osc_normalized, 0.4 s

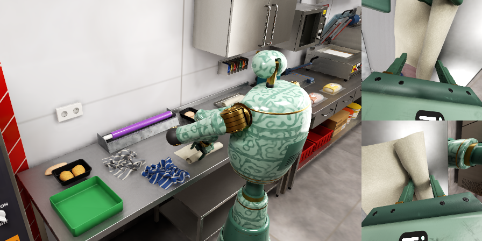R 381 -35 32, -45 0 -89, -89 -1 45, 40. L 381 85 45, 49 0 -87, -87 0 -49, 74. Base. Camera -668 1193 1105, 64 -59 -48, -67 -74 3

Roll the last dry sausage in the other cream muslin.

[0.000, -0.003, 0.003, 0.004, 0.181, 0.007, 0.33, 0.005, -0.001, -0.056, -0.001, -0.073, 0.004, -0.25, 0.000, 0.000, 0.000]
